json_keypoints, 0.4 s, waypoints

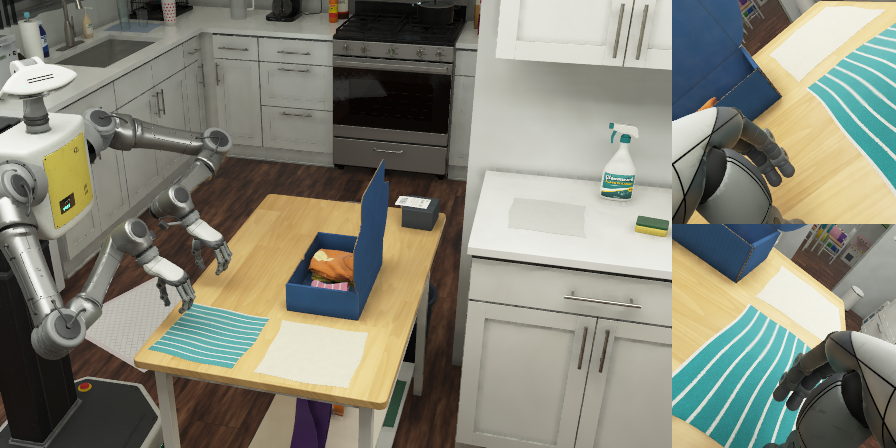R 458 -108 77, 0 0 -100, 99 -12 0, 40, tips 14 23 134, 25 79 136, 7 79 135, -11 79 131. L 482 96 77, 0 0 -100, -99 12 0, 40, tips 14 -23 134, 25 -79 135, 7 -79 135, -11 -79 131. Base. Camera 1269 -1805 1245, -18 87 -45, 98 21 0
{"right": {"points": [457.8, -107.4, 197.3, 428.0, -104.0, 77.3, 487.3, -111.1, 77.3], "thumb": [14.0, 22.8, 134.0], "index": [24.7, 78.8, 135.5], "middle": [6.8, 78.6, 135.1], "ring": [-11.1, 79.3, 131.5]}, "left": {"points": [482.3, 95.6, 197.3, 452.5, 99.2, 77.4, 511.6, 92.1, 77.2], "thumb": [14.0, -22.9, 134.1], "index": [24.6, -78.6, 135.1], "middle": [6.8, -78.7, 135.3], "ring": [-11.2, -79.1, 131.1]}, "base": [0.0, 0.0, 0.000]}

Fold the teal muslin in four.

{"right": {"points": [457.6, -107.6, 197.3, 427.8, -104.3, 77.3, 487.1, -111.5, 77.3], "thumb": [13.6, 22.3, 133.6], "index": [25.1, 78.6, 135.0], "middle": [6.8, 78.6, 135.0], "ring": [-11.1, 79.6, 131.4]}, "left": {"points": [482.1, 95.3, 197.4, 452.4, 98.8, 77.5, 511.4, 91.7, 77.4], "thumb": [14.3, -23.1, 134.1], "index": [24.6, -78.6, 135.0], "middle": [7.0, -79.0, 135.3], "ring": [-11.2, -78.5, 131.5]}, "base": [-3.4, -85.7, 0.000]}
